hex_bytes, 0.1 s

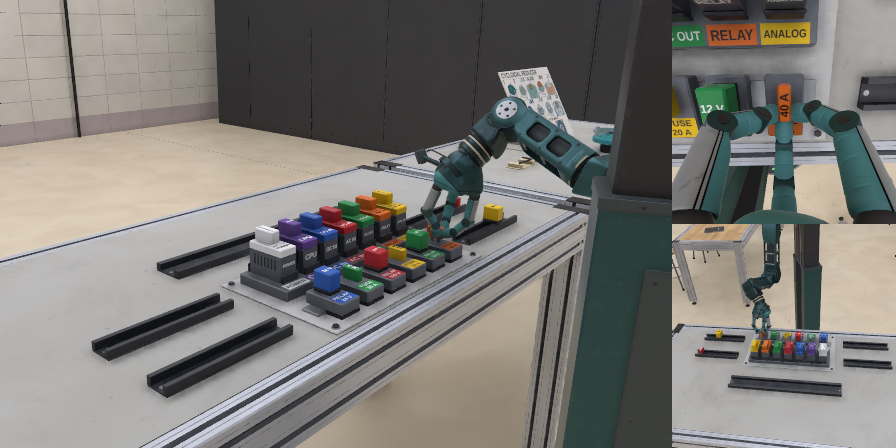R 213 389 1160, -17 97 15, 94 11 32, 3, tips 0 -12 151, 12 7 151, -4 2 148. Base. Camera 1245, 1 31 95, 100 -2 0

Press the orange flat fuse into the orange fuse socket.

8038058247F87F9803F178008008008007F3806800800800800800800
